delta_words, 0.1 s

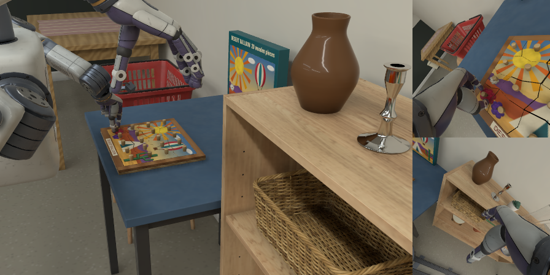R -79 205 652, 0 100 0, 93 0 37, 96, tips 15 -12 123, 21 106 124, 4 106 125, -13 107 122, -28 104 102. L -301 589 1376, 0 100 0, -12 0 -99, 13, tips 15 -27 124, 15 -67 125, 7 -43 66, -9 -41 60, -22 -40 53. Camera 624, 0 42 91, 100 0 0

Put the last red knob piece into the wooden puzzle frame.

R right 0t500500500i500500500r500500500 L up 19 cw 2 open 1t500501500i500499500m500501506r500500502l500500504
